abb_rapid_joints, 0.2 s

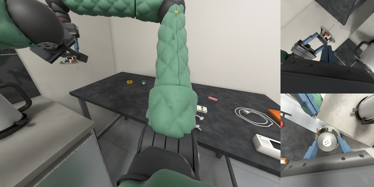R joints -6 131 21 102 146 -94 80, 598 -438 335, -13 21 -97, 84 54 1, 63. L joints 117 2 -78 114 50 -76 123, 533 -368 338, 73 -59 -34, 33 74 -58, 1. Torso joints 492. Camera 92 -92 379, 31 -82 -48, -94 -35 1
T_ROB_R: MoveAbsJ [-5.9,131.2,20.9,101.8,146.2,-93.6,80.4], vmax, fine, tool0;
T_ROB_R: g_MoveTo 63.2;
T_ROB_L: MoveAbsJ [116.9,2.4,-77.9,114.1,50.0,-76.4,123.3], vmax, fine, tool0;
T_ROB_L: g_MoveTo 0.9;
Set_torso [492.3];

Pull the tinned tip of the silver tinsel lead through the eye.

T_ROB_R: MoveAbsJ [-5.9,131.2,20.9,101.7,146.2,-93.7,80.4], vmax, fine, tool0;
T_ROB_R: g_MoveTo 53.2;
T_ROB_L: MoveAbsJ [116.9,2.4,-77.9,114.1,50.0,-76.5,123.3], vmax, fine, tool0;
T_ROB_L: g_MoveTo 4.7;
